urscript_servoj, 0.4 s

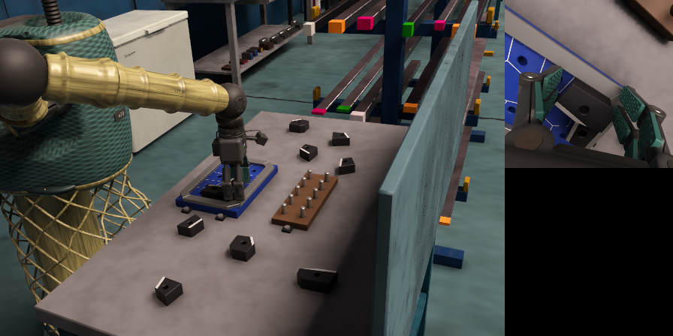R joints 125 46 49 120 -76 -66 54, 631 -197 51, 0 0 -100, 15 -99 0, 78. Torso joints 579. Base. Camera 1035 -1237 687, -29 84 -47, 95 29 -8
servoj([2.1832, 0.7986, 0.8513, 2.1017, -1.3190, -1.1586, 0.9470])
rq_move(77)
set_torso([0.579])
set_base([0.000, 0.000, 0.0000])

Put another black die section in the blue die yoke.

servoj([2.1785, 0.7955, 0.8462, 2.1000, -1.3216, -1.1532, 0.9470])
rq_move(103)
set_base([0.000, 0.000, -0.0002])
